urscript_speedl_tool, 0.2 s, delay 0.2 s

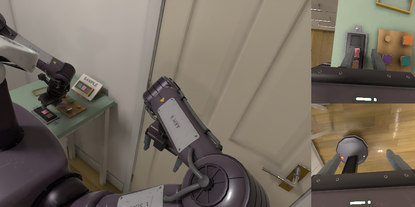R 114 566 450, 0 100 0, 79 0 -61, 110. L -405 749 835, -42 86 28, 56 0 83, 39. Base. Camera 1663, 10 61 78, 99 -17 0

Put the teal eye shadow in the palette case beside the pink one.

speedl(in_tool([0.004, -0.001, 0.001, 0.00, 0.00, 0.00]), a=5) # right
rq_move(0) # right
speedl(in_tool([-0.025, 0.213, -0.001, 0.05, -0.88, -0.17]), a=5) # left
rq_move(164) # left
set_base([0.000, 0.000, 0.00])
